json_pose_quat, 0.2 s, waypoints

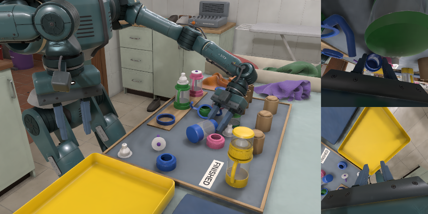R 381 -384 1015, 0 0 -100, -56 -83 0, 34. L 525 71 837, -28 -65 -71, 92 -40 0, 43. Base. Camera 755 -716 1291, -43 79 -43, 88 48 0
{"right": {"position": [0.381, -0.384, 1.015], "rotation": [0.001, -0.956, 0.295, 0.003], "gripper": 0.034}, "left": {"position": [0.525, 0.071, 0.837], "rotation": [0.209, 0.773, 0.509, -0.317], "gripper": 0.043}, "base": [0.000, 0.000, 0.000]}

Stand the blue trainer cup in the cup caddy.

{"left": {"position": [0.525, 0.071, 0.839], "gripper": 0.035}}
